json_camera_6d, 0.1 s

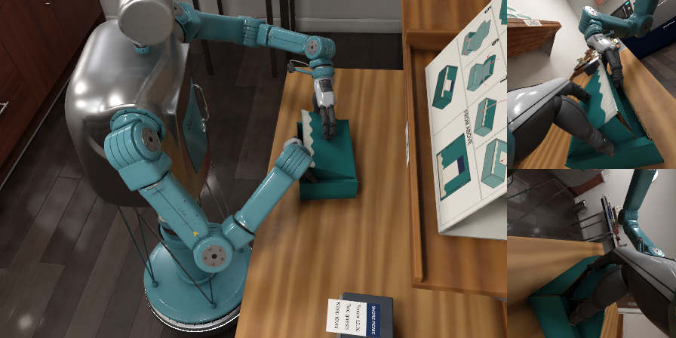R 143 -14 1349, 48 39 79, -30 -77 56, 95, tips 13 -9 124, 21 100 126, 6 103 125. L 197 -123 1417, 1 84 55, -20 -53 82, 96, tips 14 10 124, 19 -102 125, 5 -103 125. Base. Camera 1977, -10 -65 -76
{"right": {"position": [0.143, -0.014, 1.349], "rotation": [-0.827, 0.501, 0.255, -0.296, -0.775, 0.559], "gripper": 0.095, "thumb": [0.013, -0.009, 0.124], "index": [0.021, 0.100, 0.126], "middle": [0.006, 0.103, 0.125]}, "left": {"position": [0.197, -0.123, 1.417], "rotation": [-0.980, 0.112, -0.163, -0.198, -0.534, 0.822], "gripper": 0.096, "thumb": [0.014, 0.010, 0.124], "index": [0.019, -0.102, 0.125], "middle": [0.005, -0.103, 0.125]}, "base": [0.000, 0.000, 0.000]}

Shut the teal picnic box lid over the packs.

{"right": {"position": [0.144, -0.015, 1.349], "rotation": [-0.830, 0.495, 0.258, -0.292, -0.779, 0.554], "gripper": 0.094, "thumb": [0.014, -0.007, 0.125], "index": [0.021, 0.100, 0.126], "middle": [0.005, 0.101, 0.125]}, "left": {"position": [0.191, -0.118, 1.422], "rotation": [-0.985, 0.090, -0.147, -0.172, -0.563, 0.809], "gripper": 0.082, "thumb": [0.014, 0.009, 0.124], "index": [0.024, -0.091, 0.128], "middle": [0.005, -0.103, 0.125]}, "base": [0.000, 0.000, 0.000]}
